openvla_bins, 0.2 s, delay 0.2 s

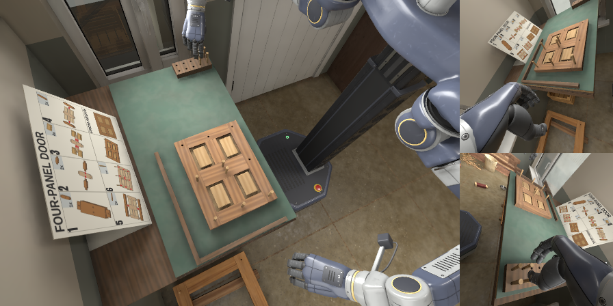R -114 -387 935, -8 40 91, -9 91 -40, 21, tips 15 29 124, 24 65 125, 6 65 125, -10 40 66, -21 39 59. L 200 293 637, -8 39 92, 94 34 -6, 45, tips 14 -17 125, 21 -78 126, 4 -77 126, -13 -78 122, -28 -80 109. Base. Camera 825, 8 -39 -92

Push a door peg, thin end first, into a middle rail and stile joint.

127 129 132 128 128 128 57 128 128 128 128 128 128 128 128 128 128 128 128 128 128 128 128 128 128 128 128 128 119 128 128 128 128 128 128 128 128 128 128 128 128 128 128 128 128 128 128
